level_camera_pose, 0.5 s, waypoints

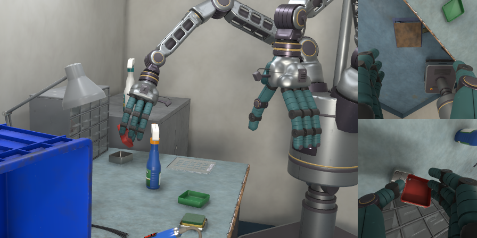R -172 453 1853, -22 87 -44, 6 -44 -90, 64, tips 0 -50 232, 37 42 234, 0 42 234, -37 52 235. L 330 304 1387, 0 100 0, -53 0 85, 202, tips 0 120 232, 37 -117 234, 0 -117 234, -37 -117 234. Camera 578, 1 20 98, 100 -5 0
R457613713478587456506456410064t500500500i500500500m500500500r500500500 L583576597500600500447500585202t500500500i500500500m500500500r500500500

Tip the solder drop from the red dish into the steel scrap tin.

R444615715473587458515461409050t500505499i500501500m500501500r500490498
